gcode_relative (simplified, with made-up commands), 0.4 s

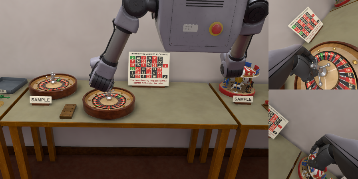R 532 -329 439, 15 -13 -98, 99 -3 16, 10, tips 15 29 124, 22 64 126, 5 44 74, -11 40 66, -27 38 59. L 448 365 131, 0 2 -100, -90 43 1, 16, tips 15 -31 124, 22 -63 125, 5 -61 125, -12 -42 56, -28 -40 51. Base. Camera -889 249 764, 90 -3 -43, -2 -100 3

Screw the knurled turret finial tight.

T2 G91 G1 X-0.3 Y1.4 Z-0.1 A-0.1 B-0.2 C-46.4 S1.9
